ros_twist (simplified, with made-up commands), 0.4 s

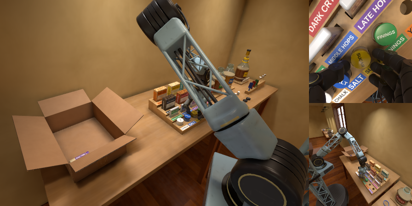R 308 -542 65, -2 -2 -100, -98 -20 2, 40, tips 0 -33 176, 30 31 178, 0 31 178, -30 30 178. Base. Camera 231 338 667, 32 -78 -54, -91 -40 5

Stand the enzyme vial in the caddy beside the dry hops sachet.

twist: {linear: {x: -0.001, y: 0.001, z: 0.055}, angular: {x: -0.01, y: 0.00, z: 0.00}}
gripper: {position: 0.040}
thumb: {thumb_x: 0.000, thumb_y: 0.000, thumb_z: 0.000}
index: {index_x: 0.000, index_y: 0.000, index_z: 0.000}
middle: {middle_x: 0.000, middle_y: 0.000, middle_z: 0.000}
ring: {ring_x: 0.000, ring_y: 0.000, ring_z: 0.000}
cmd_vel: {linear: {x: 0.000, y: 0.000}, angular: {z: 0.000}}
